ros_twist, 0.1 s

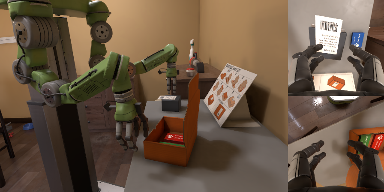R 454 -210 934, 11 10 -99, 5 99 10, 60, tips 19 -38 147, 18 38 146, -18 38 146, -18 -38 147. L 397 472 920, 0 -2 -100, -20 98 -2, 68, tips 18 42 147, 18 -42 147, -18 -42 147, -18 42 147. Base. Camera 722 -707 1255, -40 87 -29, 92 39 -7

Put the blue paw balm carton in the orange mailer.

right_twist: {linear: {x: 0.000, y: 0.000, z: 0.000}, angular: {x: 0.00, y: 0.00, z: 0.00}}
right_gripper: {position: 0.060}
right_thumb: {thumb_x: 0.000, thumb_y: 0.000, thumb_z: 0.000}
right_index: {index_x: 0.000, index_y: 0.000, index_z: 0.000}
right_middle: {middle_x: 0.000, middle_y: 0.000, middle_z: 0.000}
right_ring: {ring_x: 0.000, ring_y: 0.000, ring_z: 0.000}
left_twist: {linear: {x: -0.083, y: 0.255, z: -0.067}, angular: {x: -0.02, y: 0.01, z: 0.16}}
left_gripper: {position: 0.068}
left_thumb: {thumb_x: 0.000, thumb_y: 0.000, thumb_z: 0.000}
left_index: {index_x: 0.000, index_y: 0.000, index_z: 0.000}
left_middle: {middle_x: 0.000, middle_y: 0.000, middle_z: 0.000}
left_ring: {ring_x: 0.000, ring_y: 0.000, ring_z: 0.000}
cmd_vel: {linear: {x: 0.000, y: 0.000}, angular: {z: 0.00}}
